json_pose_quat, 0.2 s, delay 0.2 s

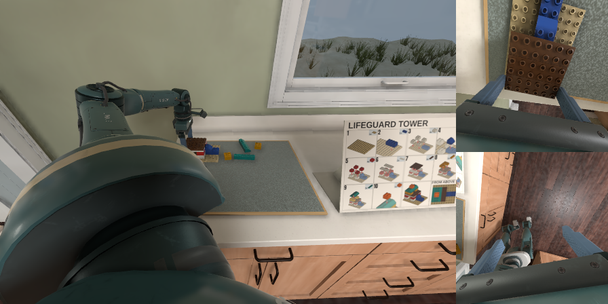R 383 -275 464, 0 0 -100, 0 -100 0, 110. L 266 710 71, 0 1 -100, -58 -82 0, 95. Base. Head 57 37. Camera 75 70 498, 43 67 -60, 84 -54 0
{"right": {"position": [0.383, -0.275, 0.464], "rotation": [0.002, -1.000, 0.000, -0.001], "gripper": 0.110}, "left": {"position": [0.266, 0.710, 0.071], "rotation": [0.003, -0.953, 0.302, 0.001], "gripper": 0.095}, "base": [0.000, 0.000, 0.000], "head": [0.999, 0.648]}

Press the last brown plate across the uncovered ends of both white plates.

{"right": {"position": [0.384, -0.272, 0.465], "rotation": [0.000, -1.000, 0.000, 0.000]}, "left": {"position": [0.267, 0.709, 0.073], "rotation": [0.001, -0.953, 0.302, -0.002], "gripper": 0.105}}
